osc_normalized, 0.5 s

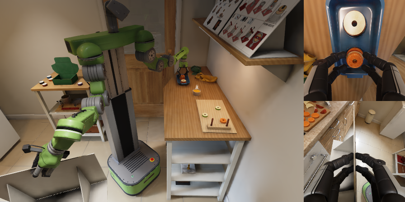R 362 -622 1125, -44 -53 -72, -87 45 20, 0, tips 19 -6 145, 18 8 145, -18 8 146, -18 -5 146. L -10 787 918, 0 0 -100, -75 -66 0, 39, tips 19 27 146, 18 -27 146, -18 -26 146, -18 27 146. Base. Camera 947 -553 1662, -62 56 -55, 70 72 -5

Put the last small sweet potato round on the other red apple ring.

[0.004, -0.003, -0.003, 0.000, 0.000, 0.000, 1.00, 0.000, 0.000, 0.000, 0.000, 0.000, 0.000, 0.000, 0.000, 0.000, 0.000, 0.000, 0.000, 0.578, -0.339, 0.103, 0.000, 0.000, 0.000, 0.35, -0.004, 0.002, 0.007, 0.000, 0.000, 0.000, 0.000, -0.005, 0.006, 0.000, 0.000, 0.000, 0.000, 0.000, 0.000]
